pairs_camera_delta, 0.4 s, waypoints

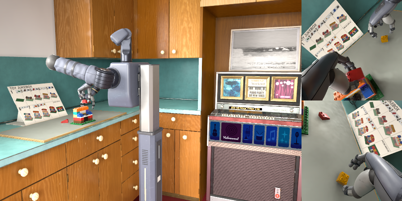R -502 58 2166, 0 99 14, -90 6 -43, 54, tips 15 12 124, 24 81 125, 6 81 126, -10 40 66, -21 39 60. L -464 0 1926, 0 99 14, 88 6 -48, 26, tips 15 -25 124, 24 -65 126, 7 -67 125, -9 -40 59, -21 -40 53. Base. Camera 413, -1 -99 -13

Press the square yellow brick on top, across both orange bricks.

R: position x=+0 y=+0 z=+0 grip=-1 thumb thumb_x=+0 thumb_y=+0 thumb_z=+0 middle middle_x=+0 middle_y=+0 middle_z=+0 ring ring_x=+0 ring_y=+0 ring_z=+0 little little_x=+0 little_y=+0 little_z=+0 | L: position x=-7 y=+17 z=-21 rotation rx=-0.7 ry=-5.0 rz=-0.7 grip=-15 thumb thumb_x=+3 thumb_y=-26 thumb_z=-8 index index_x=-2 index_y=+14 index_z=-4 middle middle_x=-1 middle_y=+11 middle_z=-4 ring ring_x=-1 ring_y=-1 ring_z=-2 little little_x=+0 little_y=-1 little_z=-2 | base forward=+0 left=+0 turn_left=+0.0
